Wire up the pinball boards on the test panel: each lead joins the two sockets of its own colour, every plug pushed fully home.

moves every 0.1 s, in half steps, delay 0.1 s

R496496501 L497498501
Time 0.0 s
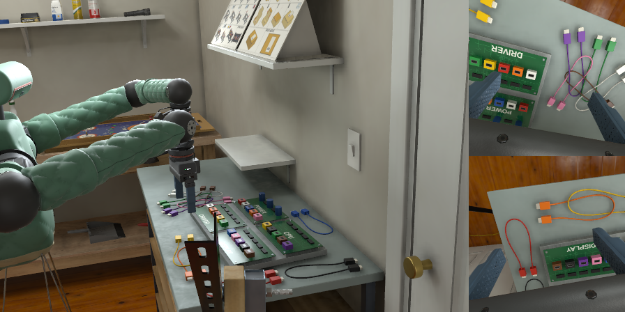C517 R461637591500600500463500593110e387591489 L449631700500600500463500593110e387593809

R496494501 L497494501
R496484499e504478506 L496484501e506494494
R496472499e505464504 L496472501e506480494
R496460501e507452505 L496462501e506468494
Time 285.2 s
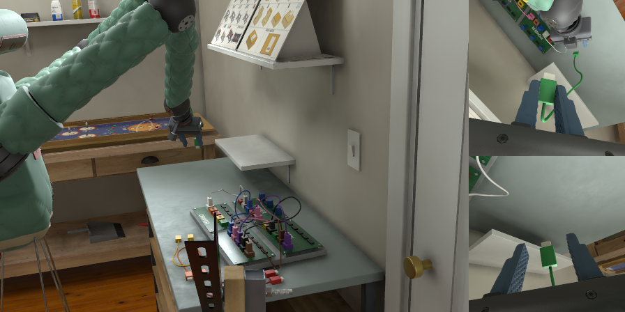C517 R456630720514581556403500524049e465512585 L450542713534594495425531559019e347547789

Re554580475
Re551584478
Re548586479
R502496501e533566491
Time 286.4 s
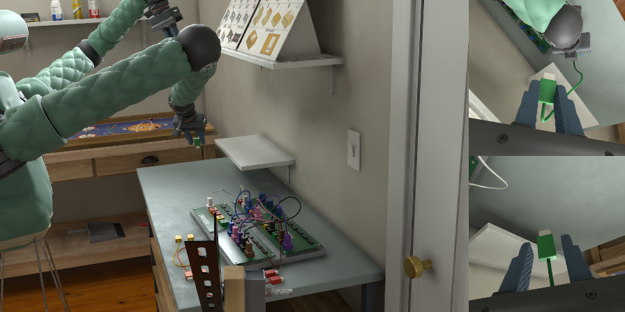C517 R459630729515584552403503524036e475531586 L450542713534594495425531559019e347547789

R497496497
R496496499501500498464
hold
hold
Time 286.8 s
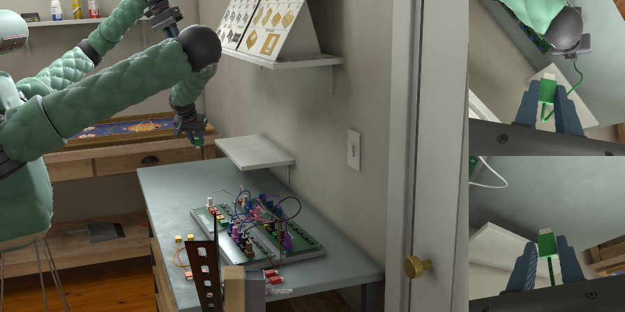C517 R459630729515584552403503524019e474531586 L450542713534594495425531559019e347547789

R499498496
R503498491500498500500 L501502492
R509498480496492499500 L502510488503502499500e504506501
R521498465492484497500 L505524481503504497500e506512502
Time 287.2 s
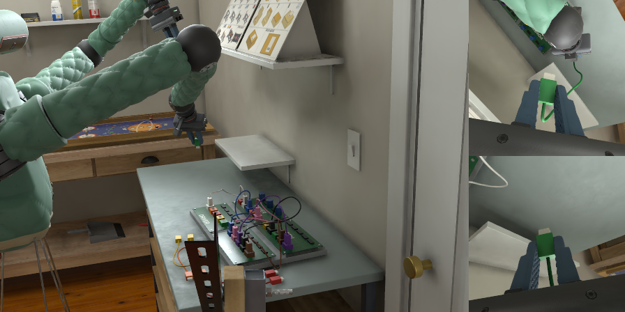C517 R459630728515584552403503523019e475532586 L450543713534594495425531559019e348547789

R531498449489476496500 L508540471506506494500e509520503
R541500440484470496500 L513556464509508493500e516524502
R544498437484468496500 L515562459509508493500e519522500
R547500434484466496500 L516570457509508493500e523526500
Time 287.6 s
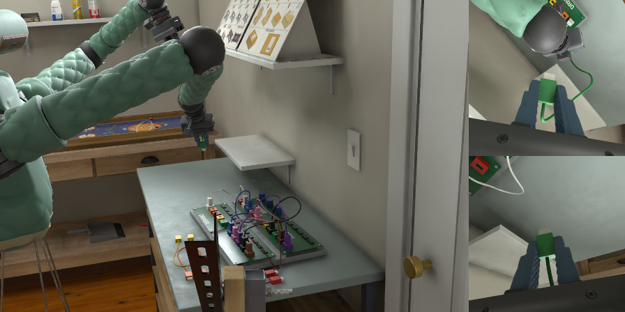C517 R468630717508588546400507503019e479534573 L453554707538592498430530564019e350549789

R545500433484466496500 L515568459509508493500e526526499
R545500435486464497500 L514568460511510493500e529524498
R545498433488462498500 L515568459511510493500e534524495
R543500435488464498500 L515566459509508493500e536528494
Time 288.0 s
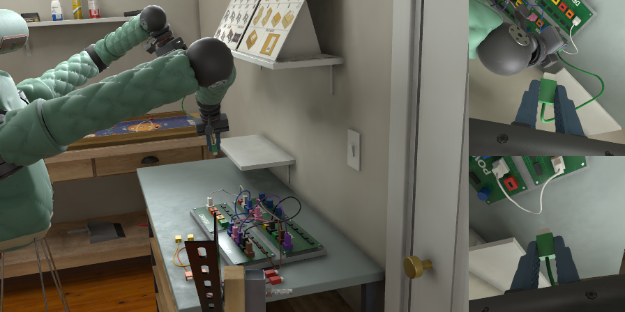C517 R477631705499592538403508479019e483539563 L456568699543590502435529570019e354552789

R545498433487464500500 L514570456511508493500e539524493
R545498433489464500500 L515568459511508493500
R546500432491462501500 L516570457511508493500
R545498433492462504500e511540470 L516568457511510493500
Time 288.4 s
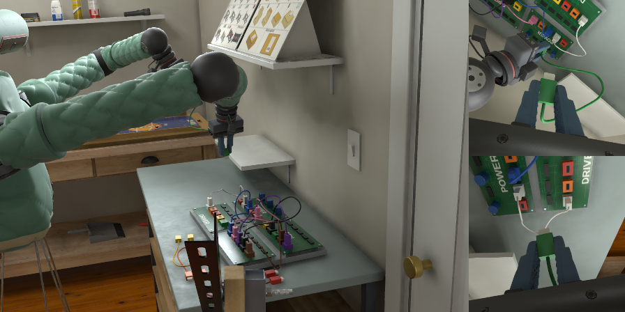C517 R488631689489596528414505449019e486549549 L461586690548587507442526577019e364557786

R545498435492464504500e508534477 L515566459511510493500
R544496437492464504500e507534479 L512568460511508493500
R543498435494464504500e507534481 L513566458511508493500
R545498433495464507500e506534483 L515568459511508493500
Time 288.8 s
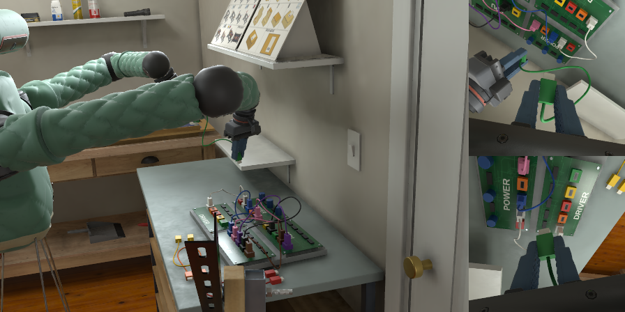C517 R497631677480596519429500429019e487552543 L464599682552585510447522582019e371561784

R546498432495462507500e505534485 L516570457513508494500
R545498435497462508500e505532491 L516566457513508494500
R545498433497464508500e505534491 L515568459513508494500
R545498435498464510500e505532498 L514568460511508493500
